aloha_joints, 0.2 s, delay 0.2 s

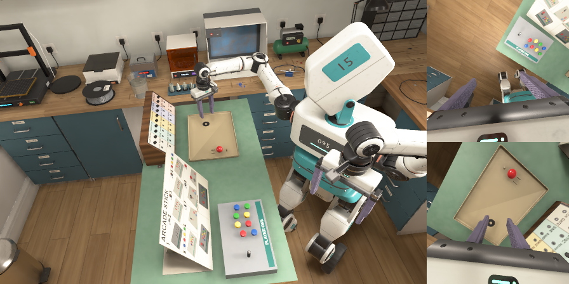R joints 75 122 -67 102 -80 99 -97, 182 -624 966, 0 0 -100, 98 -19 0, 52. L joints 157 23 -128 77 -33 104 -141, 404 176 1224, 0 0 -100, 0 -100 0, 128. Torso joints 305. Base. Camera 924 288 1951, -45 -53 -72, -71 70 -7
[2.738, 0.409, -2.226, 1.336, -0.582, 1.818, -2.453, 1.00, 1.311, 2.136, -1.166, 1.776, -1.395, 1.720, -1.699, 0.40, 0.305, 0.000, 0.000, 0.000]

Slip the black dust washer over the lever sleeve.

[2.738, 0.409, -2.226, 1.334, -0.583, 1.819, -2.454, 1.00, 1.314, 2.161, -1.375, 1.602, -1.429, 1.547, -1.873, 0.40, 0.305, 0.000, 0.000, 0.000]
